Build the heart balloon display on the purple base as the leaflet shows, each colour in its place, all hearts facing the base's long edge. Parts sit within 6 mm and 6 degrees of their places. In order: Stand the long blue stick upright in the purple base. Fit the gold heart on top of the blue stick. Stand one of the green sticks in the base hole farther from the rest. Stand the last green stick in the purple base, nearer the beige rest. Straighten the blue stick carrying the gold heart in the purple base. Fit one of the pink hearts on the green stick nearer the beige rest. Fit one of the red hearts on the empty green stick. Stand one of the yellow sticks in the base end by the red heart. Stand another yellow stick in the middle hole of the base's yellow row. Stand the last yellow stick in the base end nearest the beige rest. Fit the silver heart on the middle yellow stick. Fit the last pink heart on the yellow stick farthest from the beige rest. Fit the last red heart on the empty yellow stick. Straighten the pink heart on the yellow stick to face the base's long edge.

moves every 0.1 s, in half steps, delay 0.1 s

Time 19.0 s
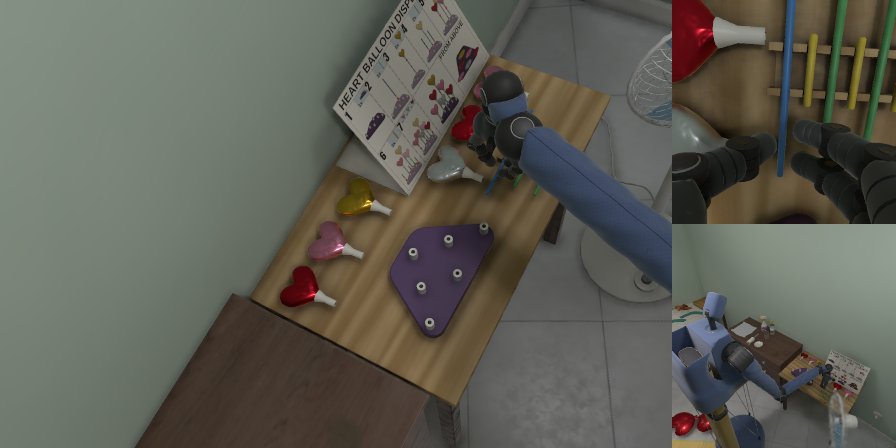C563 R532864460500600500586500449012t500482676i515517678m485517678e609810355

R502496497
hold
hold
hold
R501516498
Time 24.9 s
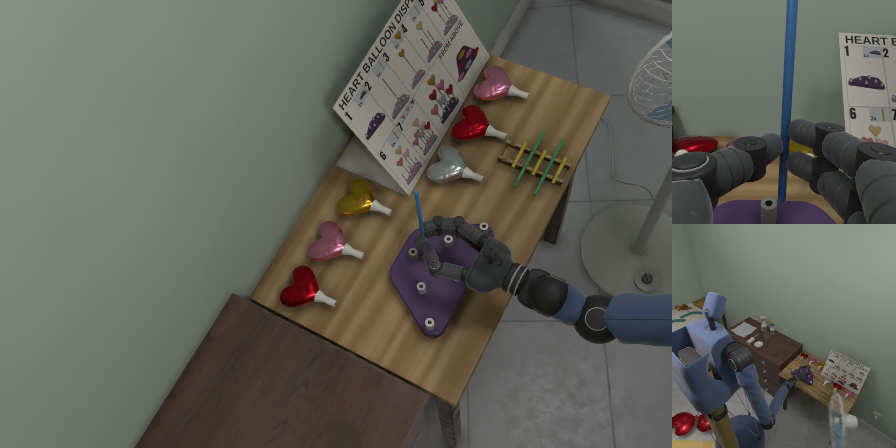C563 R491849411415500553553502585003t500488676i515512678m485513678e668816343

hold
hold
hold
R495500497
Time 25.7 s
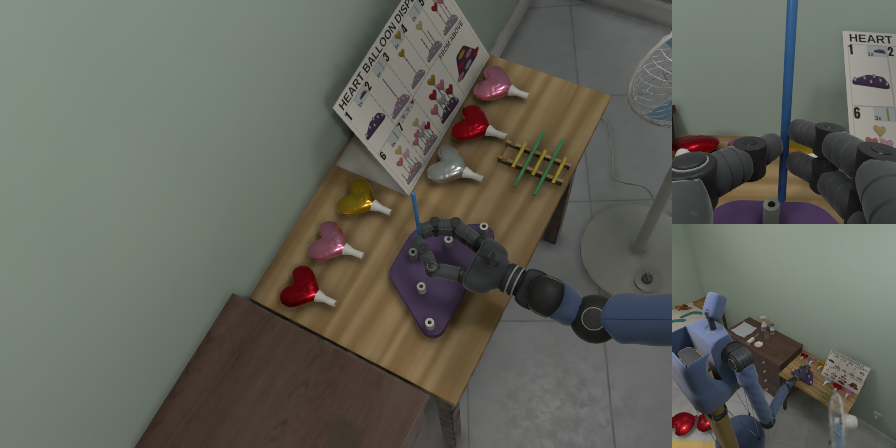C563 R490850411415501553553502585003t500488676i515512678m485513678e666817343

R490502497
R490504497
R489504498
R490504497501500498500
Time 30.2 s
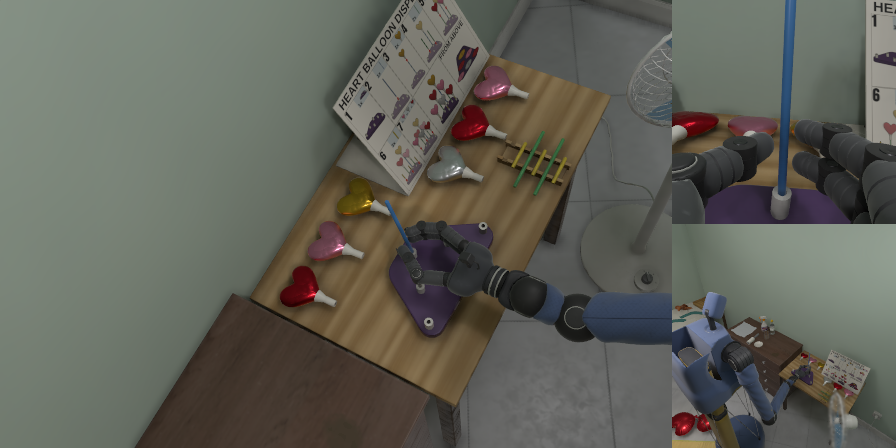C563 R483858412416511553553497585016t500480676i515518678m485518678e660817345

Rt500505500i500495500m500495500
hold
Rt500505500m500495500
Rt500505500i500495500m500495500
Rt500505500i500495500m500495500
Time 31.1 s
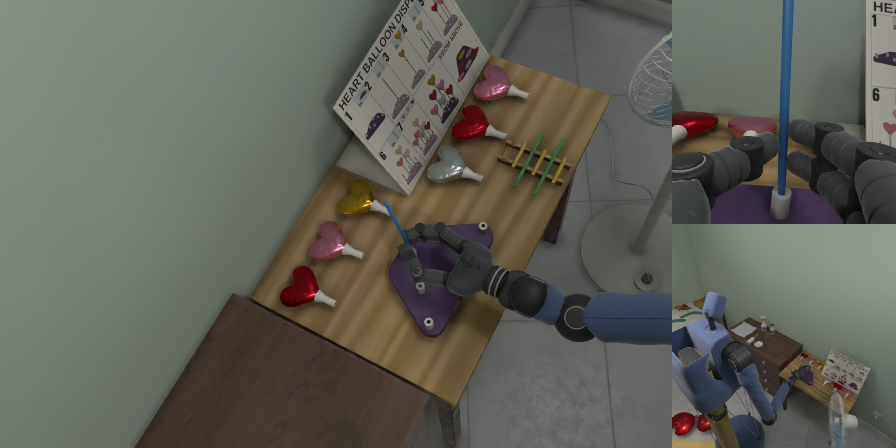C563 R483858412416511553553497585004t500486677i515512678m485513678e660817345

Rt500512495
Ri500491497m500490496
hold
hold
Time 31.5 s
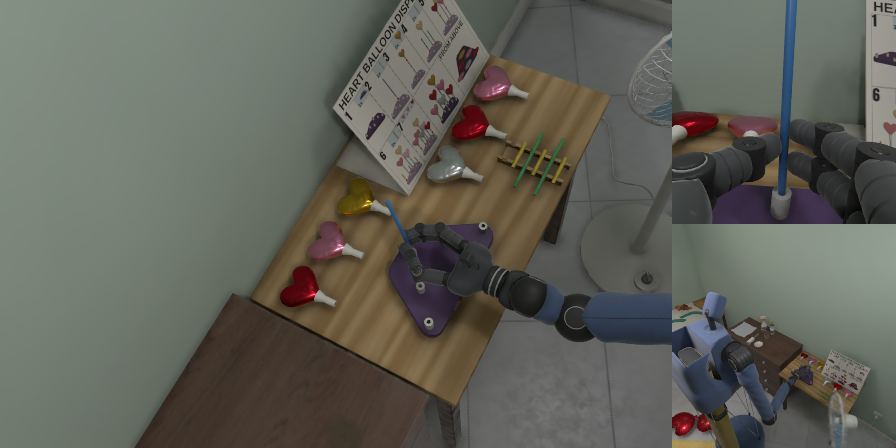C563 R483858412416511553553497585003t500487676i515512678m485512678e660817345

R501498498502500504500
R504500498503500511500
R507500495503500515500
R509502496503500515500
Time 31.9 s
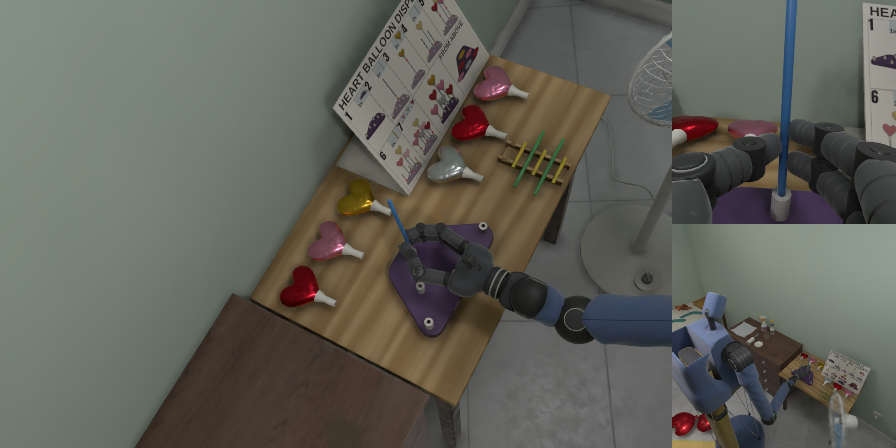C563 R484858412415505553553499585003t500487676i515512678m485512678e659818343

R506502497502500513500
R504502498
R502506497501500503500
R501508498
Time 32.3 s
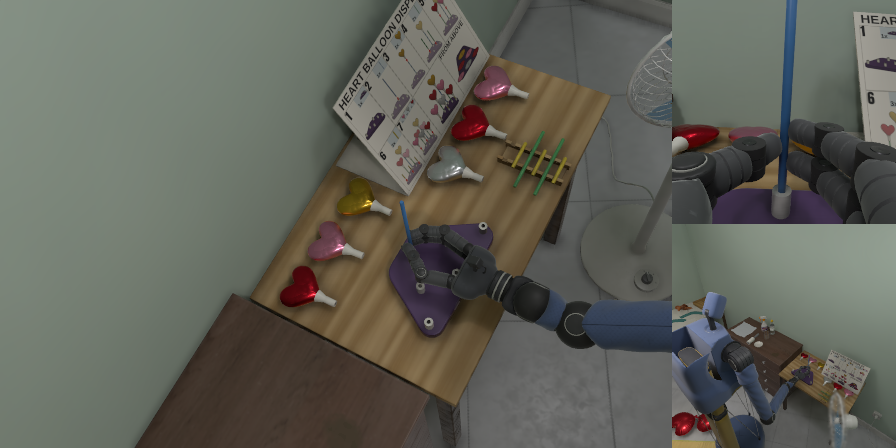C563 R485859412415500553553502585003t500487676i515512678m485512678e659818341

R499510497
R499510497
R502510497
R501506498
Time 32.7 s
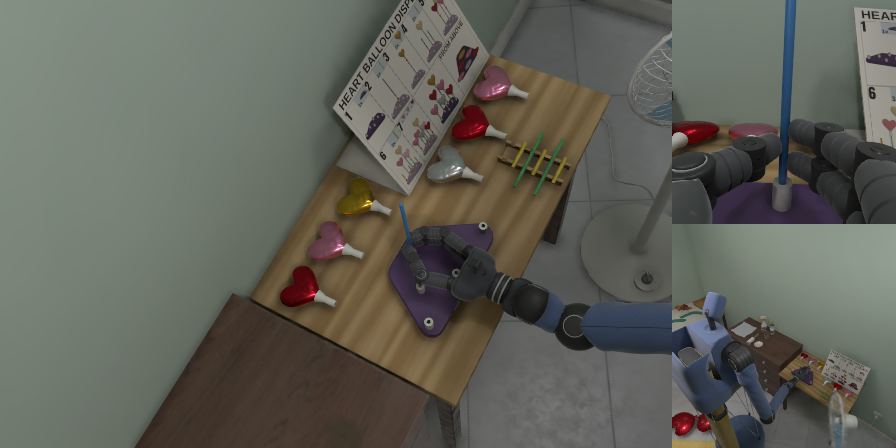C563 R485861412415500553553502585003t500487676i515512678m485512678e657819340

R501502498
hold
hold
R501498498
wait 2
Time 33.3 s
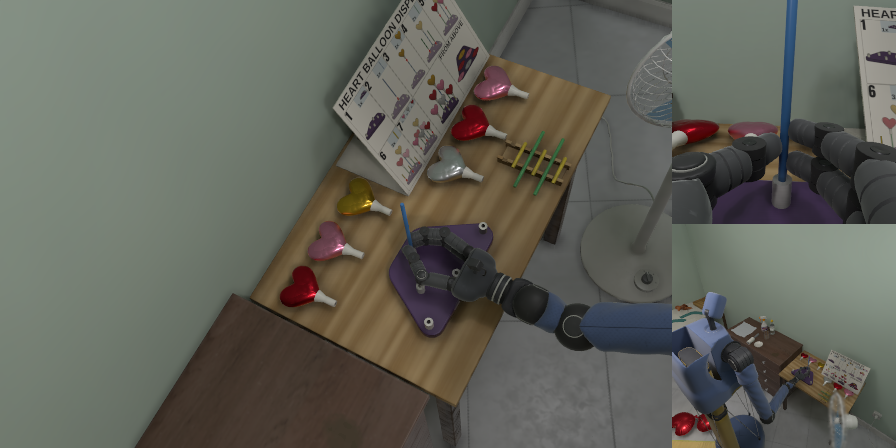C563 R485861412415500553553502585003t500487676i515512678m485512678e657819340

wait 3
Rt500507497i500494497m500494497
Rt500502499i500498499m500498499
Rt500499500i500501500m500501500
R500498496t500498500i500502500m500502500
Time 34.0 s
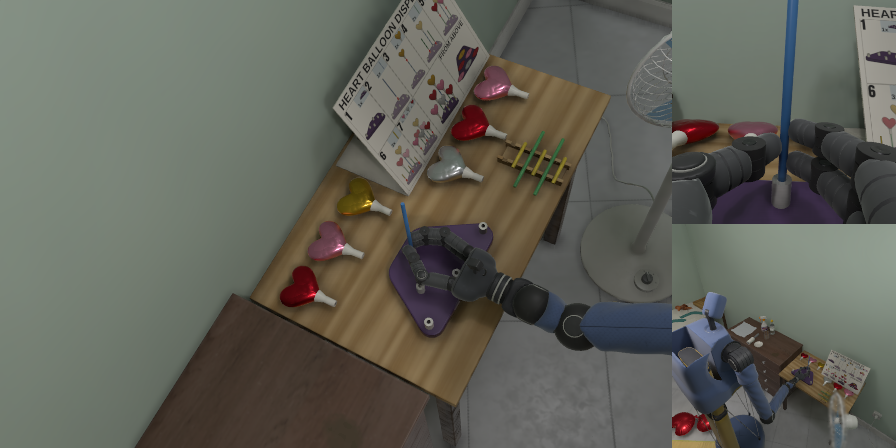C563 R485861412415500553553502585004t500486676i515513678m485513678e657819341

Rt500497500i500504500m500504500
Rt500495500i500506500m500506500
Rt500489500i500510500m500510500
Rt500491500
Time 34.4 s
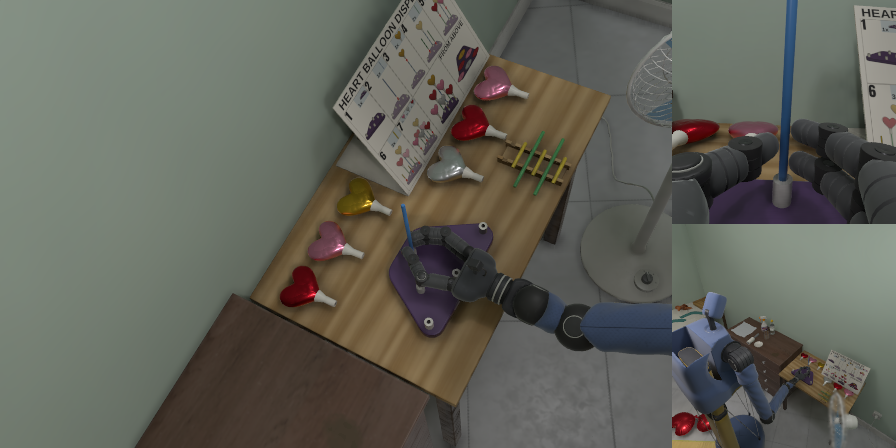C563 R485861412415500553553502585013t500482676i515517678m485518678e657819340

hold
hold
R509494493499500497500
R531484483498502492500
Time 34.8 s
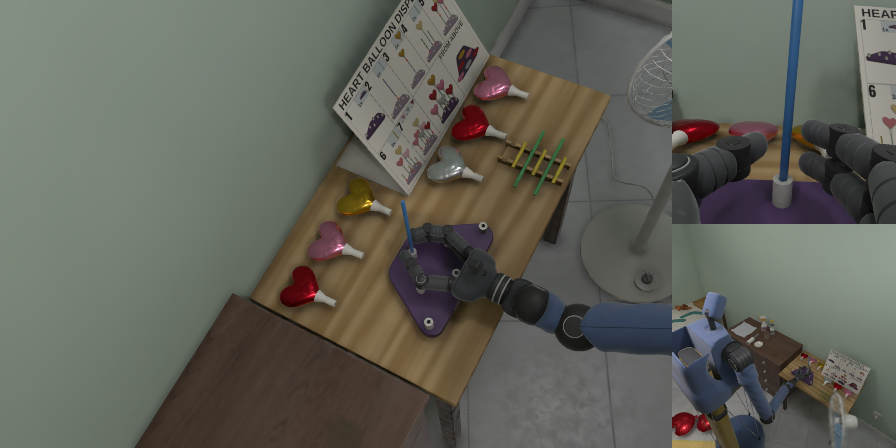C563 R485861412415500553553502585028t500474676i515524678m485525678e658819340

R555472481495502485500
R569460508491500476500
R575452542489498471500e588454575
R573452566489496471500e581442599
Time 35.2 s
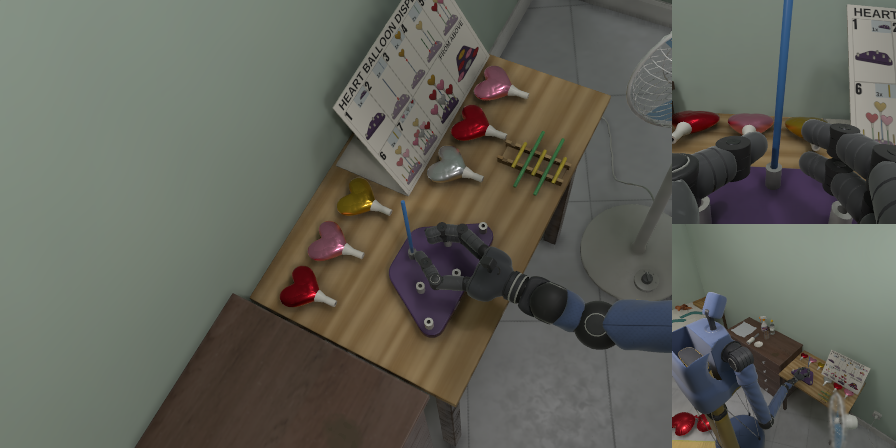C563 R496855412416514553553499585028t500474676i515524678m485525678e675814346

R569452575489496471500e571436604
R562450580489496471500e559432604
R554442582488498470500e542428606
R539440583487500467500e518428608
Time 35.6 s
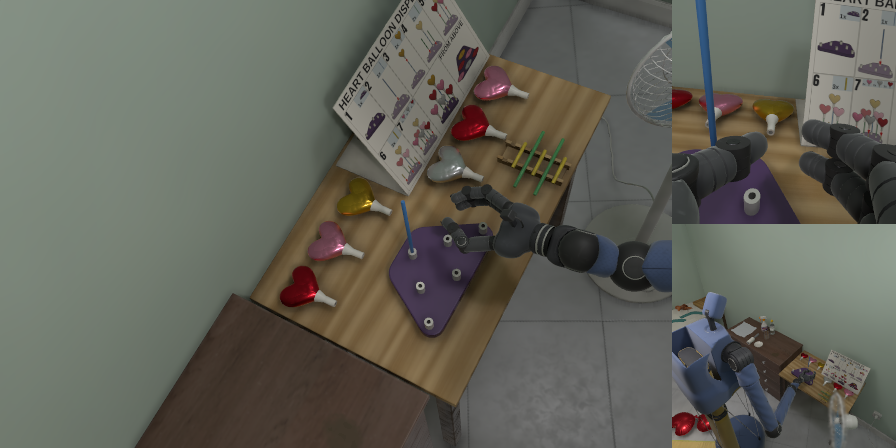C563 R510846428420535549551495586028t500474676i515524678m485525678e689800366

R520436584485504466500e488438604
R493436579483510467500e445460590
R467442569481516468500e402490565
R443454550482518471500e360530522
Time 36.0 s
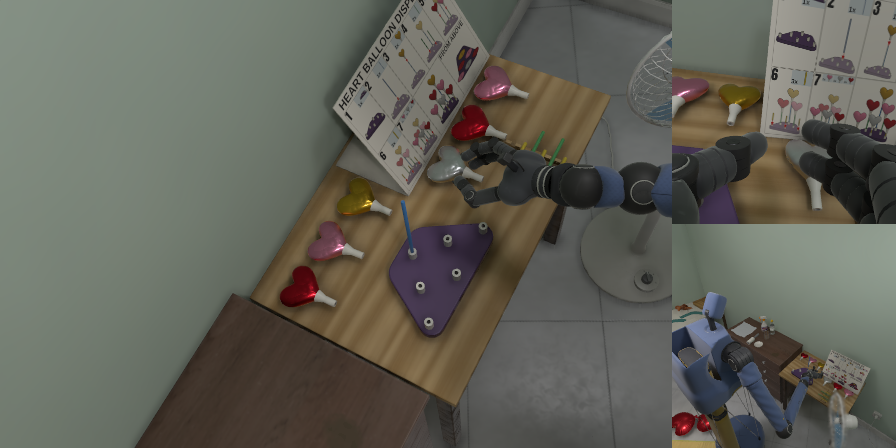C563 R513835444433557548553492584028t500474676i515524678m485525678e681792383

R431470531484518472500e333548497
R422490515483516469500e313542490
R418504505483514467500e301528488
R415522492482512464500
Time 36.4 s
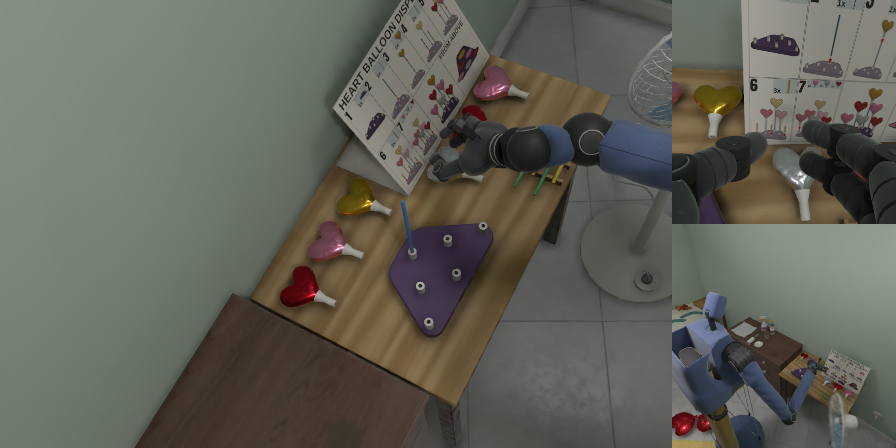C563 R500831451452574547561489578028t500474676i515524678m485525678e648800381

R413534482482510464500
R414544473482508464500
R414552468482506464500
R416558462482506464500
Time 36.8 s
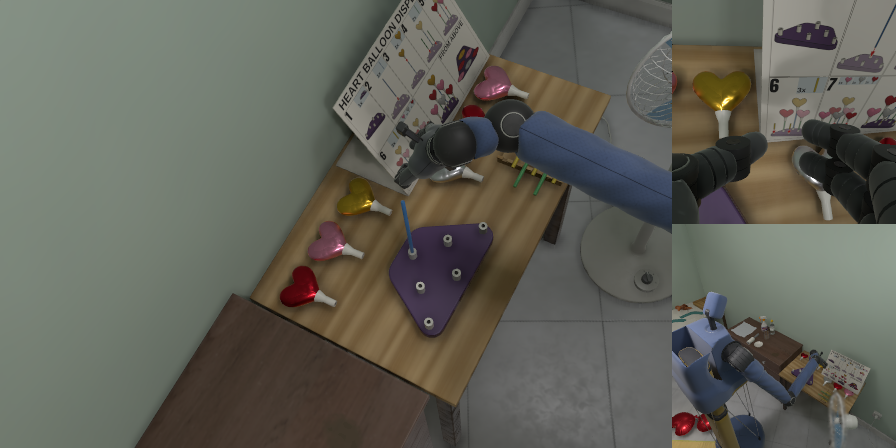C563 R484839449475588540563483576028t500474676i515524678m485525678e610801373

R418562459483506462500
R424564460483504462500
R432562465484504465500
R458556477487504471500e383414526
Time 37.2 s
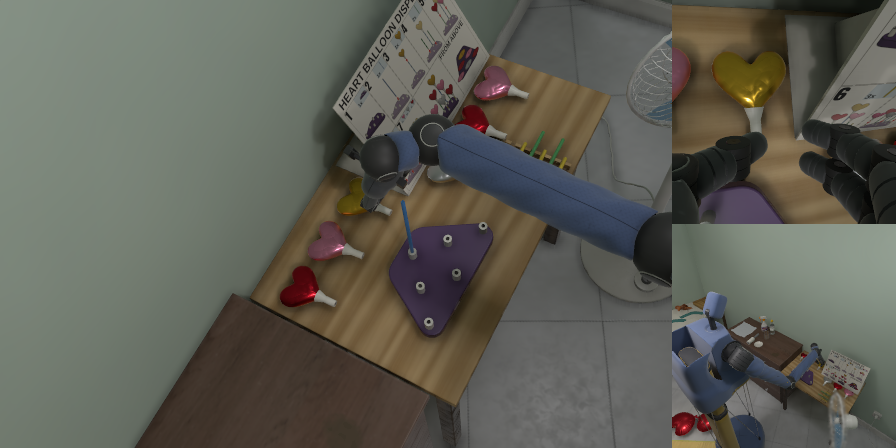C563 R469853442501596529560477576028t500474676i515524678m485525678e580790371

R483548493491504481500e416424529
R501530498494502490500
hold
R501498494
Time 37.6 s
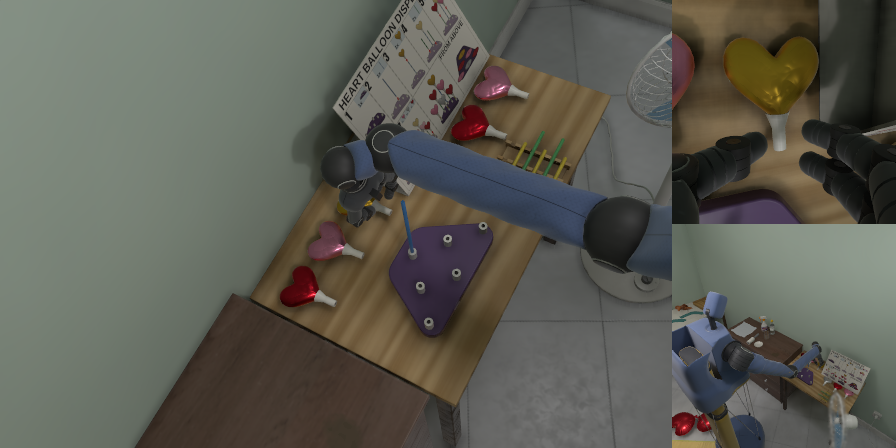C563 R465862441514596523559473576028t500474676i515524678m485525678e571782373

hold
R499500495
R499520495505498499500
R499542495513498498500
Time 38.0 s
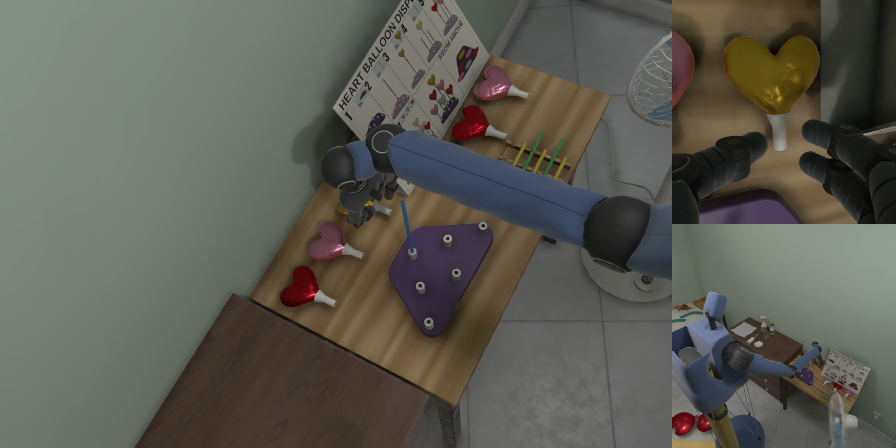C563 R465863441514596523559473576028t500474676i515524678m485525678e571782374

R503550499
R506542506504500500500
R506524506
R504512500
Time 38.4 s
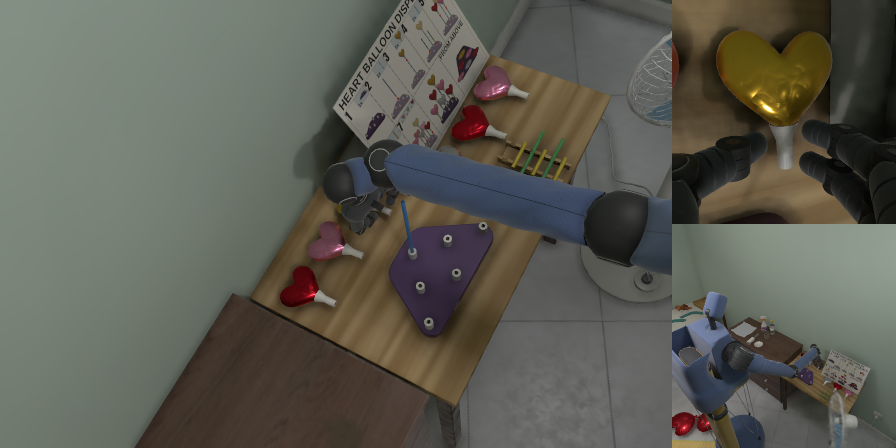C563 R465873442515595528558468575028t500474676i515524678m485525678e571780376

hold
hold
Rt500502501i500496500m500496500
Rt500504501i500494500m500494500
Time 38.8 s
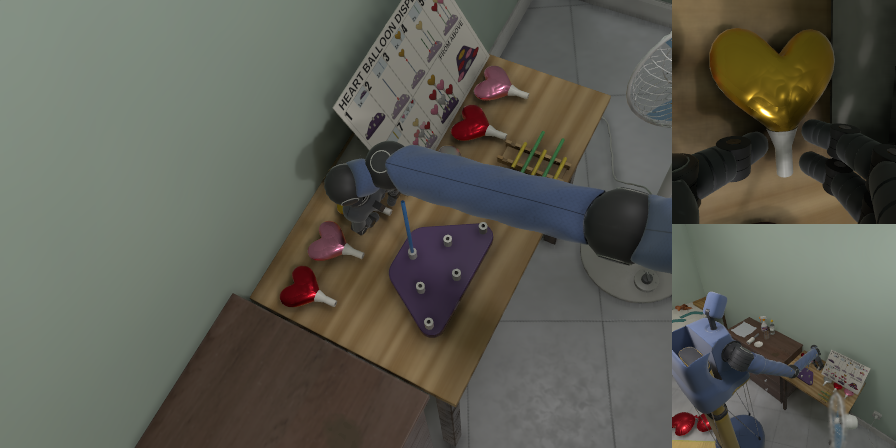C563 R465873443515595528558469575027t500475676i515524678m485525678e571781376

hold
Rt500505500i500494500m500494500
Rt500506500i500494500m500494500
Rt500501500i500499500m500494500
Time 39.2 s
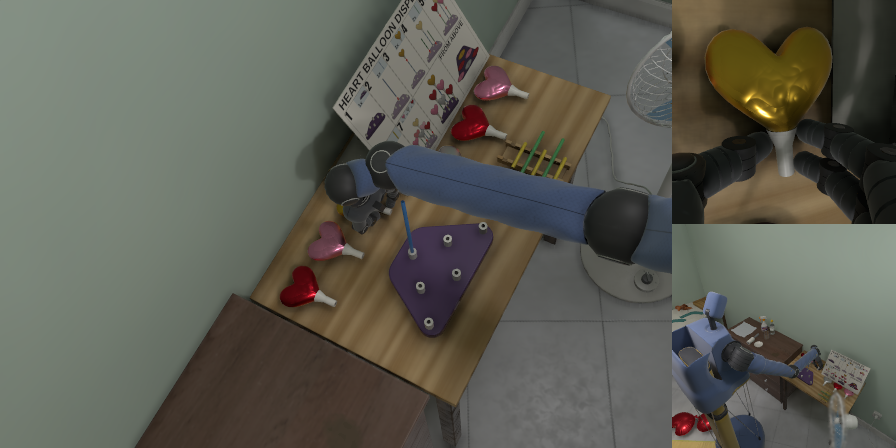C563 R465874443514595528558469575017t500479677i515519679m485519679e571781376

Rt500509496i500492497m500493497
Rt500520491i500484493m500485493
Rt500529485i500476489m500480490
hold
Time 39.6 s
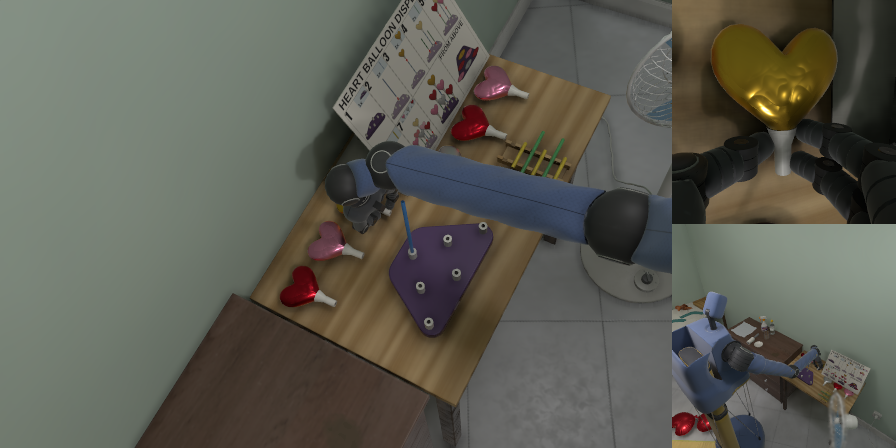C563 R466874443515595528558469575013t500481676i515518678m485515678e571781376

Ri500476489
Rt500527487
hold
R500494493
R496470486502500504500
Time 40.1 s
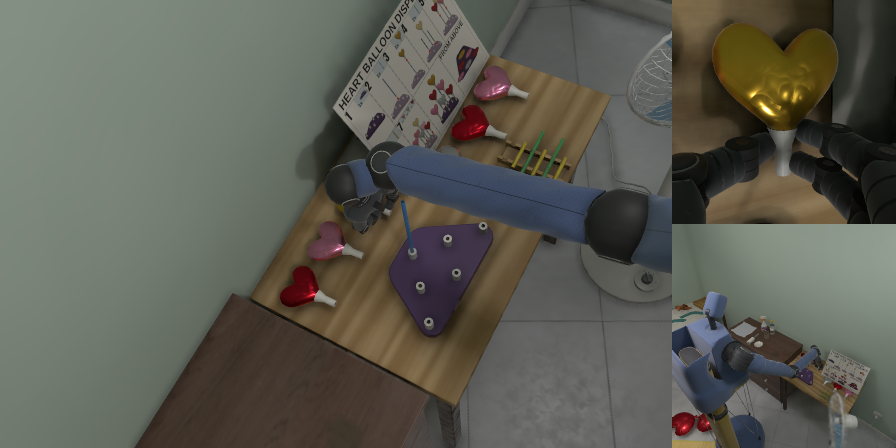C563 R466874443515595529558468575012t500482676i515518678m485515677e571781376

R490440478506498510500
R482418475508498521500e533522503
R476410477509496528500e543522506
R472406484506494534500e544520507
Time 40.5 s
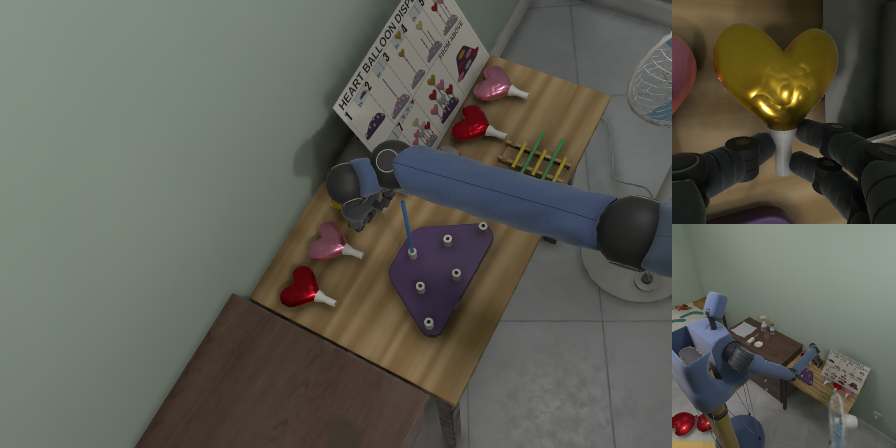C563 R463861439504594533560471574012t500482676i515518678m485515677e581788374

R470406485504492537500e543518506
R477408489506494538500
R488414488507494536500
R503420490507494536500
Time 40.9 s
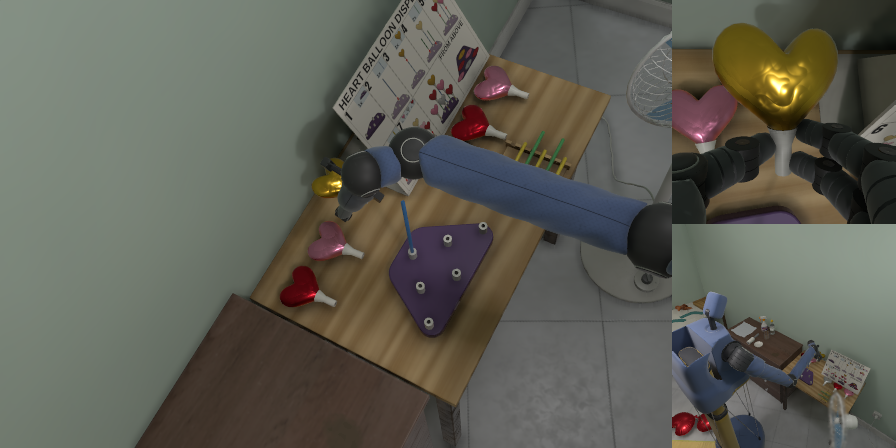C563 R457842437479591536563484576012t500482676i515518678m485515677e593794374

R514426492508494537500e589514529
R524432491510494538500
R532436493512494539500
R540442491513494538500
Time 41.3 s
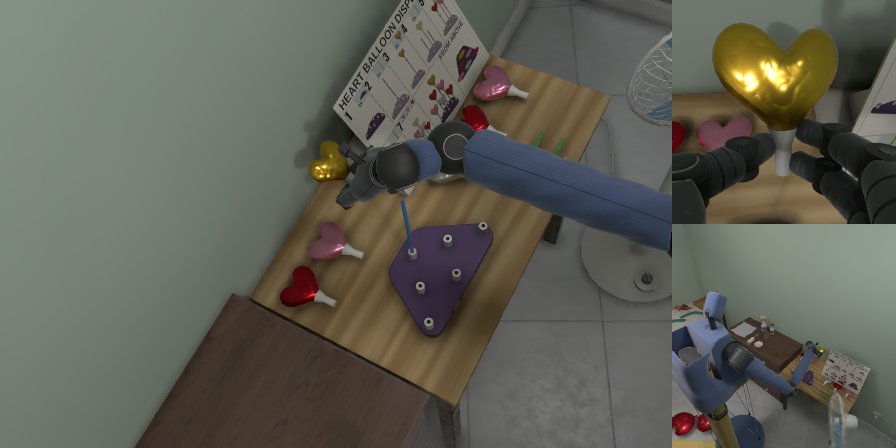C563 R460827436455580540562495578012t500482676i515518678m485515677e614798379

R546446492513496538500
R553450492513496538500e635486539
R560454493513496538500e636482533
R565458492515498537500e632482520
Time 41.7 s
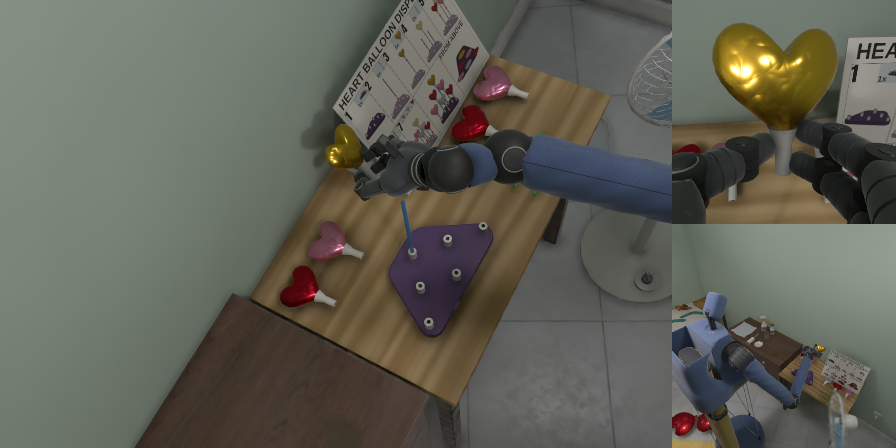C563 R469815435436562545560504580012t500482676i515518678m485515677e641796387

R567460488517500538500e623488505
R566462483517502538500
R562462478520504537500i500475489
R557466466522508534500
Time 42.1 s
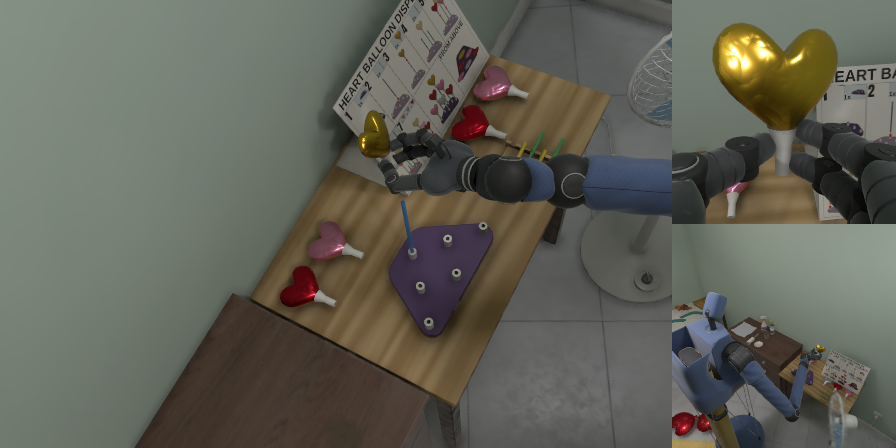C563 R482807433423540550558511581012t500482676i515518678m485515677e664795385

R549474452523512532500
R534482434524518526500
R519492421526526520500e467572395
R497504410522532513500e424566409
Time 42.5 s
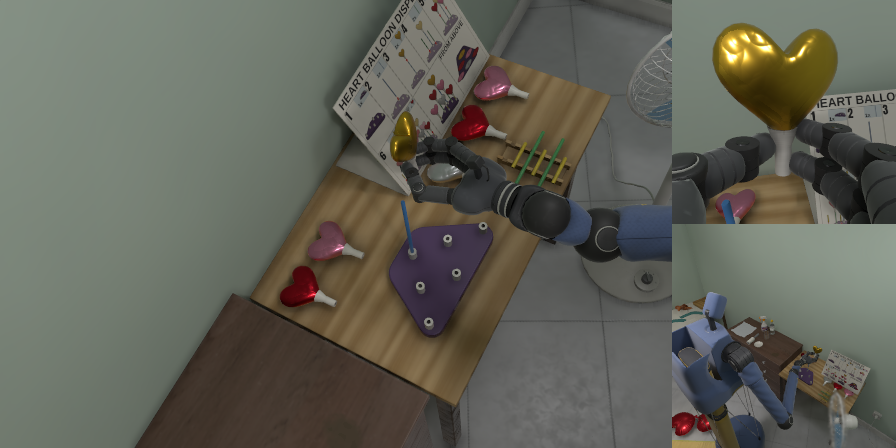C563 R491801423422517561563511577012t500482676i515518678m485515677e667805369

R481516410519534507500e395548438
R464520442517526507500e398536449
R457522482514516508500
R468514502508508507500
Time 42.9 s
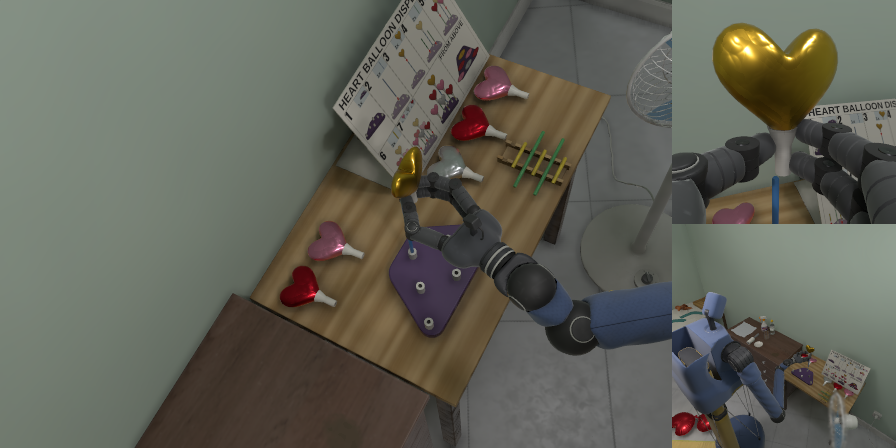C563 R487804410434504575575507565012t500482676i515518678m485515677e650814357

hold
R500500496
hold
hold
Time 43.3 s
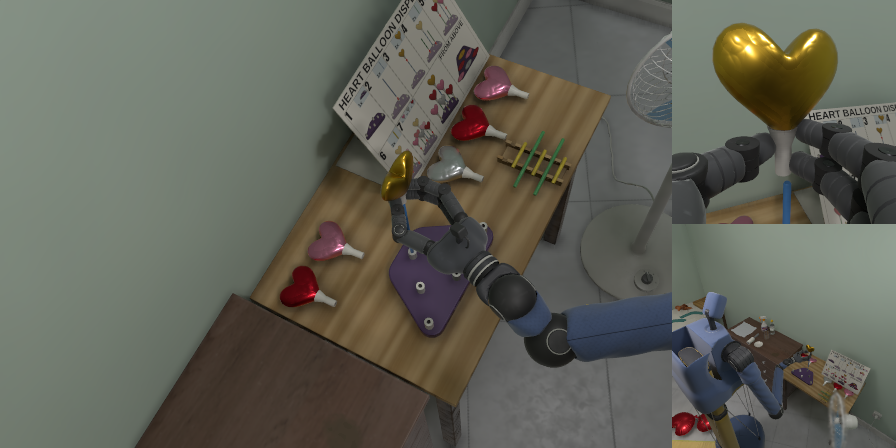C563 R485805411436501577577507564012t500482676i515518678m485515677e648814355

hold
hold
R499500497
hold
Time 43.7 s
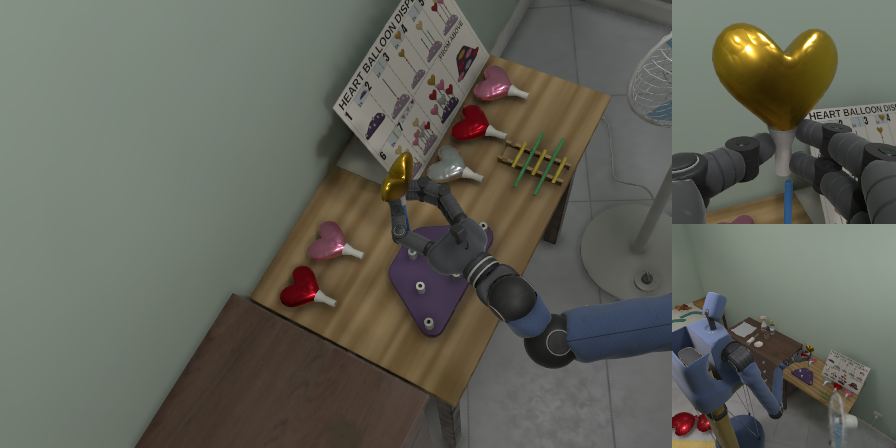C563 R484805411436501577577507564012t500482676i515518678m485515677e647814355

R500498496
Ri500474488
hold
R499500497
R500502500
R500506504502502501500
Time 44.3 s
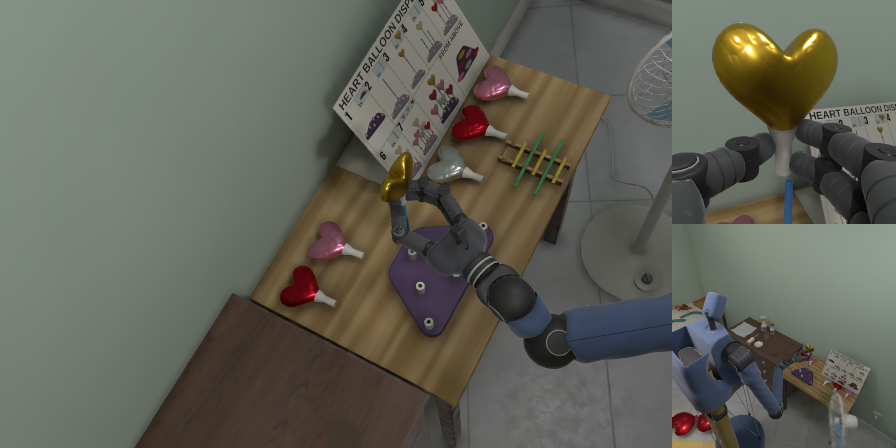C563 R484805411436501577577507564012t500482676i515518678m485515677e647814355

R501506505
R500506504
R501508503
R500510500
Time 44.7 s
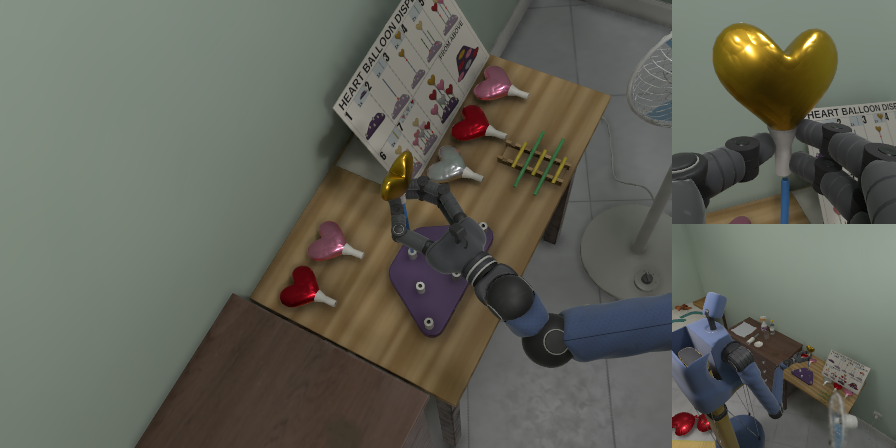C563 R484807413437501577577507563012t500482676i515518678m485515677e647814355

R500510496
R500510496
R500510496
R500510496
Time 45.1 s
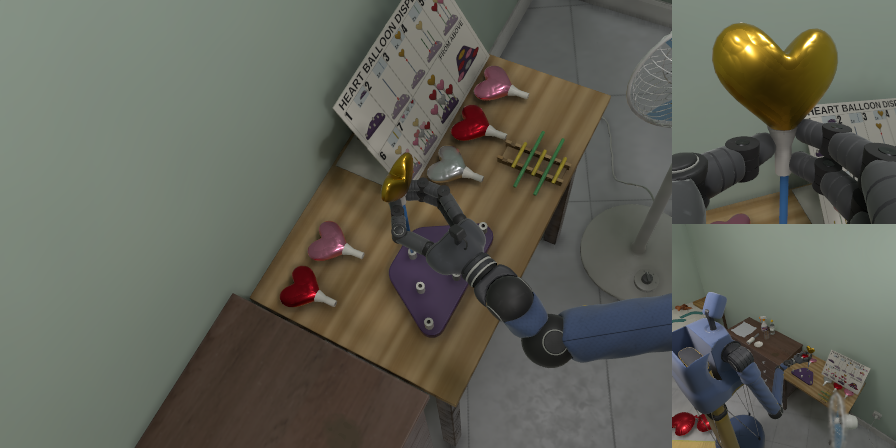C563 R484809413437500577577507563012t500482676i515518678m485515677e647815354

R501510494
R501508491
R500508488
R500508488
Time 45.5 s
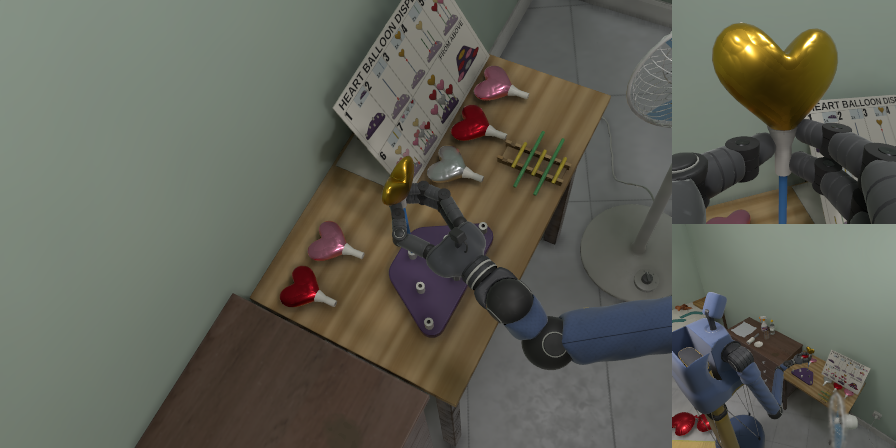C563 R484812412437501577577507563012t500482676i515518678m485515677e647815353

R502508492
R500508496
R499510497
R499510497
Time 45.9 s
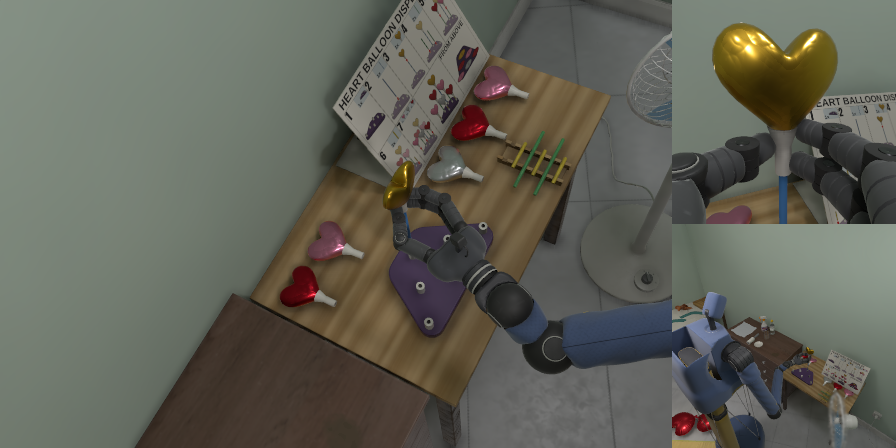C563 R484814411437500577577507563012t500482676i515518678m485515677e647816352

R502506497e497496510
R502498497e499498506
R499498497500500500500
R499498497
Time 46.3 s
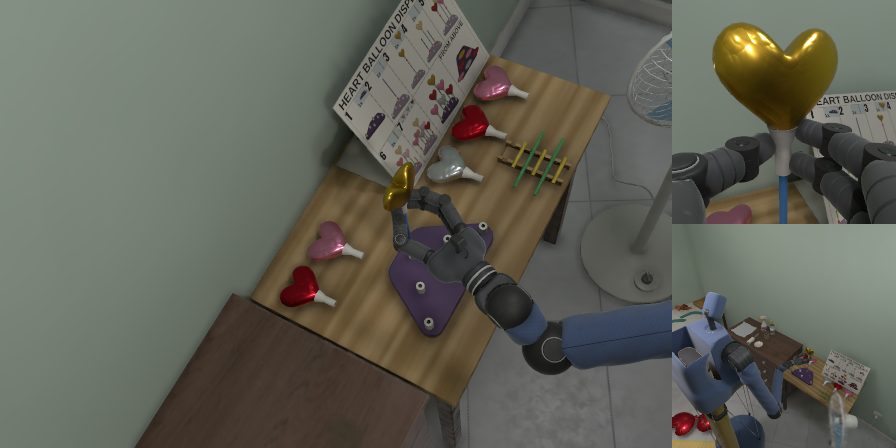C563 R484814411437500577577507563012t500482676i515518678m485515677e647816352

hold
hold
hold
Rt500517493i500482493m500488496
Rt500504499i500496499m500497499
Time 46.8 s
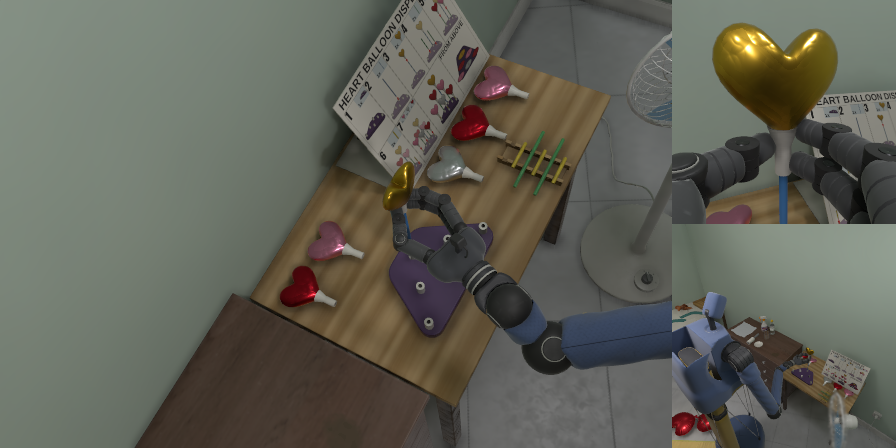C563 R484814411437500577577507563012t500482676i515518678m485515677e647816352

Rt500499500i500501500m500501500
Rt500498500i500502500m500502500
Rt500497499i500503499m500503499
Rt500495500i500505500m500507500
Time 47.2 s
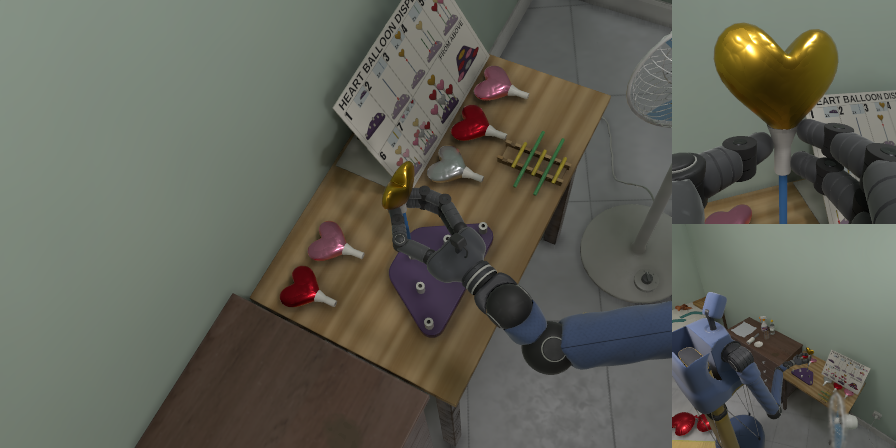C563 R484814411437500577577507563018t500479676i515521679m485517678e647816352

Rt500491500i500508500m500510500
Rt500494501i500506500
hold
Rt500499500
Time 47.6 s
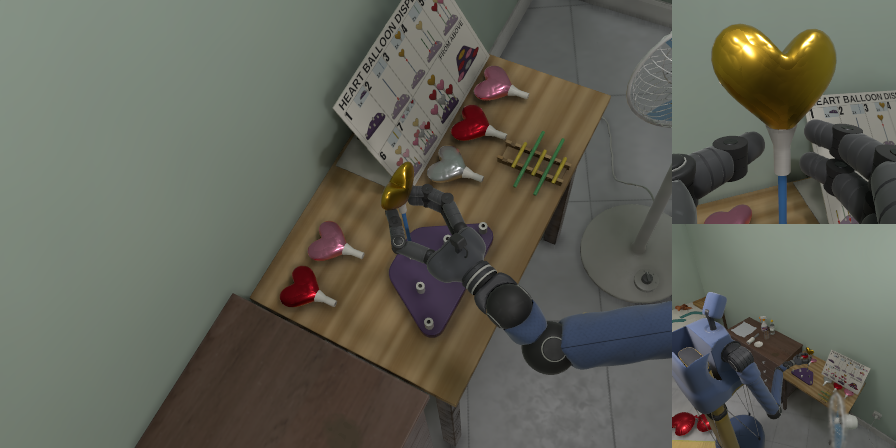C563 R484814411437500577577507563033t500471677i515527678m485526678e647816352

R501498494
R506498490
R513498482
R521498473
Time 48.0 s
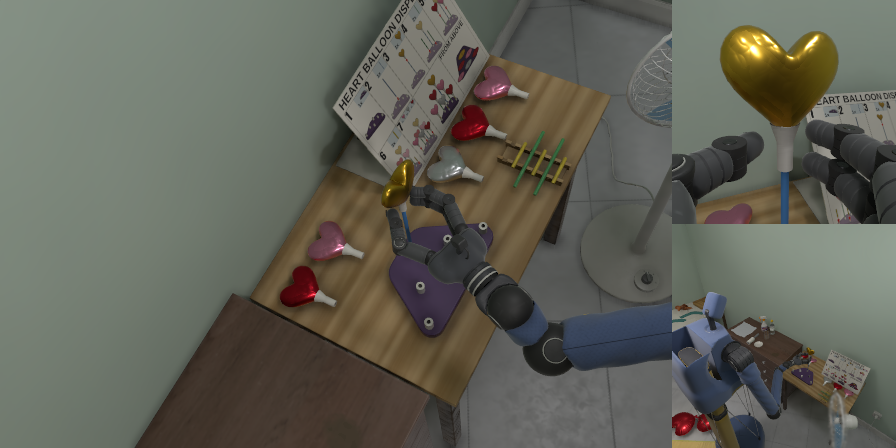C563 R485814410437500577577507563034t500471676i515528678m485527678e648816351

R525498466
R528500461e519502491
R525498466e517500494
R514498480e509498501
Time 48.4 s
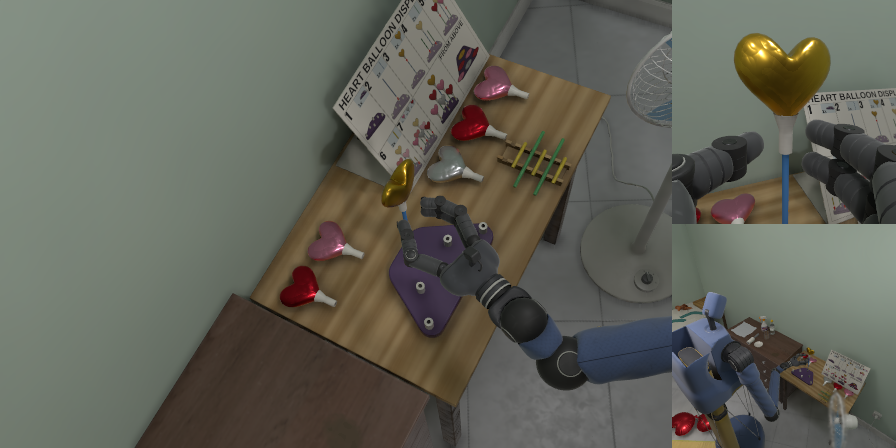C563 R491814403437500577577507563034t500471676i515528678m485527678e653817348

Re500498504
hold
hold
R502498497
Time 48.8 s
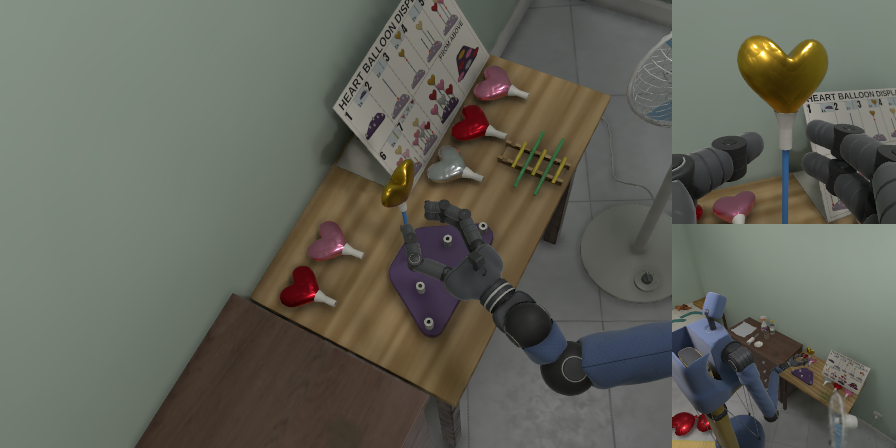C563 R491814403437500577577507563034t500471676i515528678m485527678e653817347

hold
R503498495
R503496495
hold
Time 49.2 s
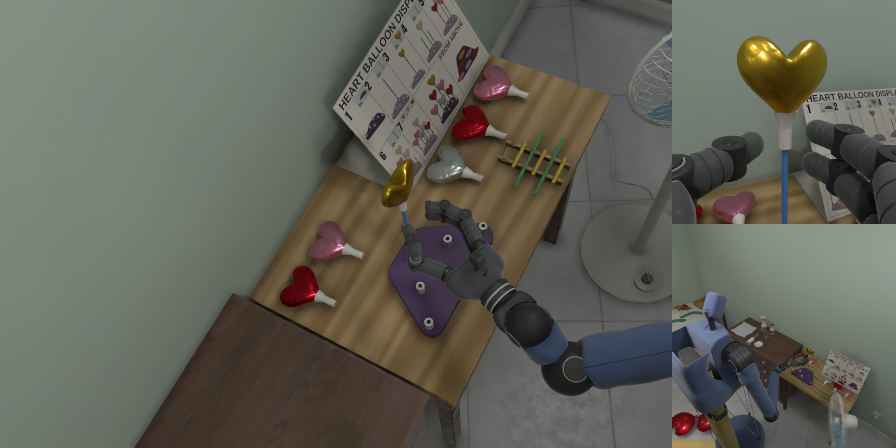C563 R492814402437500577577507563034t500471676i515528678m485527678e654817347

hold
hold
R484498519497502501500
R470498540496502500500
R464498546497502501500e463492532
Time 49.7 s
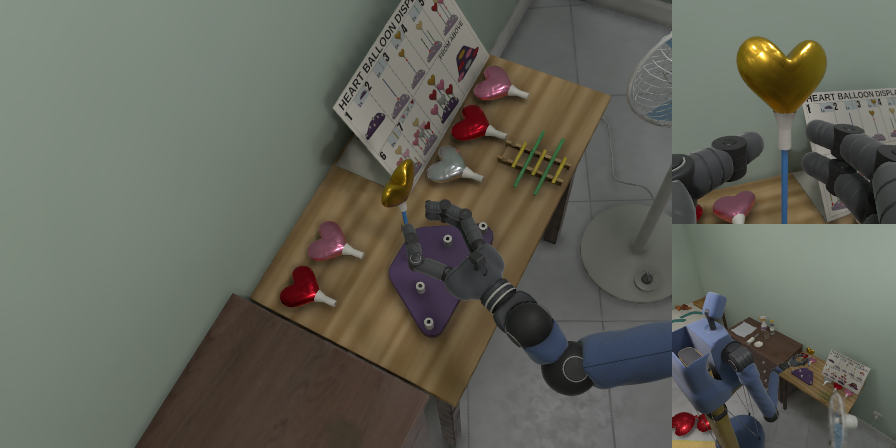C563 R490814405437501578578508562034t500471676i515528678m485527678e650817348

R473500535e473490530
R483500520
R492496509
hold
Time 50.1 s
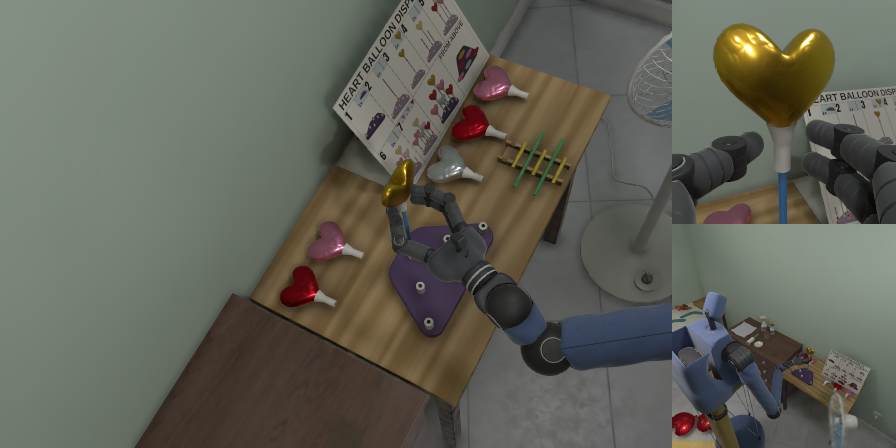C563 R484814412438501578578509562034t500471676i515528678m485527678e646816351

hold
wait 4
R499498497
hold
R498500496
